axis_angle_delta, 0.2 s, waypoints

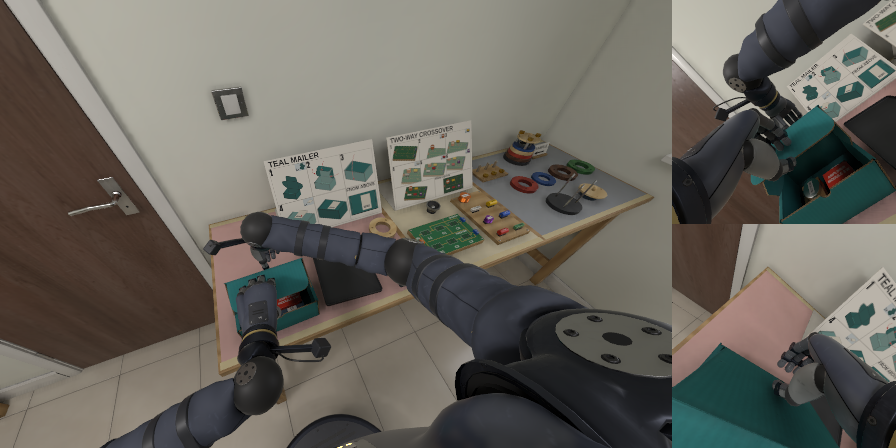R 577 -9 145, -17 1 -99, 99 -2 -17, 21, tips 15 31 124, 21 67 125, 4 67 125, -12 67 122, -28 69 109. L 436 -5 207, 56 -9 -82, -81 13 -57, 17, tips 15 -30 125, 21 -62 125, 4 -62 125, -12 -63 122, -28 -64 109. Base. Camera 124 -32 737, 63 -27 -72, -40 -92 0

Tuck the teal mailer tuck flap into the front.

right position: -0.3 0.0 -0.3; rotation: 0.10 0.37 0.92 0.3; gripper: 2.9; thumb: 0.0 -0.9 0.1; index: 0.0 0.1 -0.1; middle: 0.0 -0.1 0.0; ring: 0.0 0.0 0.0; little: 0.0 0.0 0.0
left position: 0.1 0.0 -2.5; rotation: -0.14 -0.99 0.00 5.7; gripper: 1.5; thumb: 0.1 -0.2 0.0; middle: 0.0 0.0 -0.1; little: 0.0 0.0 0.0
base: 0.0 0.0 0.0
